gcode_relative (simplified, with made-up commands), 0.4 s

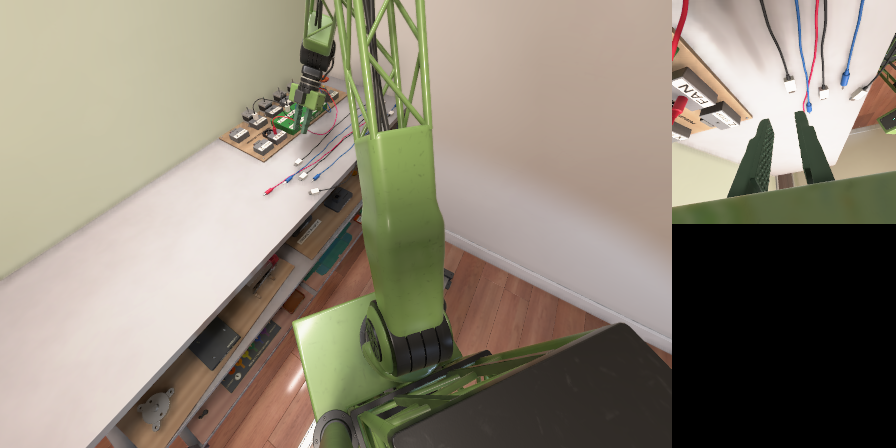R 760 38 107, -27 41 -87, -83 -56 0, 26. Base. Head -20 55. Camera 7 171 632, 53 -19 -82, -34 -94 0

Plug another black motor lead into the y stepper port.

G91 G1 X-10.6 Y-9.0 Z-43.4 A13.6 B8.7 C0.5 S26.4
